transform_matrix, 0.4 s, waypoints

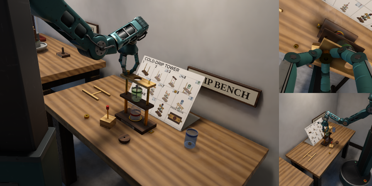R 516 -279 267, -1 0 -100, -75 -66 0, 19, tips 0 -17 152, 16 9 151, -16 9 152. Base. Camera -543 -306 687, 89 -4 -45, -1 -100 6
matrix: 0.665 -0.747 -0.006 0.516 -0.747 -0.665 0.004 -0.279 -0.007 0.002 -1.000 0.267; gripper: 0.019; thumb: 0.000 -0.017 0.152; index: 0.016 0.009 0.151; middle: -0.016 0.009 0.152
base: 0.000 0.000 0.000

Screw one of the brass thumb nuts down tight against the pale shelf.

matrix: 0.291 -0.957 -0.005 0.515 -0.957 -0.291 -0.001 -0.279 -0.001 0.005 -1.000 0.268; gripper: 0.027; thumb: 0.000 0.017 0.129; index: -0.021 -0.013 0.120; middle: 0.021 -0.013 0.119
